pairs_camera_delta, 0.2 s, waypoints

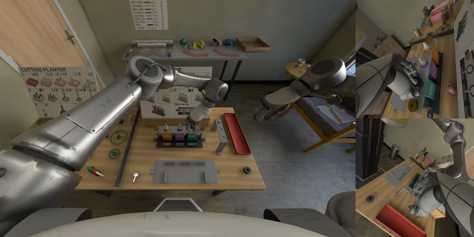R 382 1 533, 0 64 77, -99 8 -6, 28, tips 15 29 134, 25 72 135, 7 73 135, -11 43 71. L 85 42 657, 1 65 76, 77 -49 40, 28, tips 15 -28 134, 26 -72 135, 6 -73 135, -11 -44 64. Base. Head 0 50. Camera 685, 0 -64 -77

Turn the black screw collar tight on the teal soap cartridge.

R: position x=+0 y=+0 z=+0 grip=+1 thumb thumb_x=+0 thumb_y=+0 thumb_z=+0 index index_x=+0 index_y=+0 index_z=+0 middle middle_x=+0 middle_y=+0 middle_z=+0 ring ring_x=+0 ring_y=+0 ring_z=+0 | L: position x=-1 y=+0 z=+0 rotation rx=+0.3 ry=+17.9 rz=+22.3 grip=-15 thumb thumb_x=+1 thumb_y=-17 thumb_z=-5 index index_x=-1 index_y=+9 index_z=-2 middle middle_x=+0 middle_y=+6 middle_z=-2 ring ring_x=+0 ring_y=-1 ring_z=-2 | head pan=+0.1 tilt=+0.0
